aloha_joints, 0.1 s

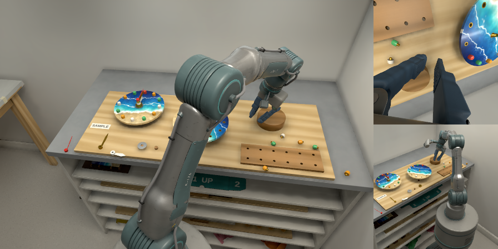R joints 31 26 89 17 68 -10, 547 -232 112, 11 24 -96, 46 85 27, 22. Torso joints 49. Base. Camera -201 -171 789, 68 19 -71, 21 -98 -5
[0.539, 0.447, 1.555, 0.291, 1.186, -0.166, 0.24, 0.049, 0.000, 0.000, 0.000]

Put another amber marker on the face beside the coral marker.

[0.637, 0.440, 1.580, 0.272, 1.075, 0.127, 0.24, 0.049, 0.000, 0.000, 0.000]
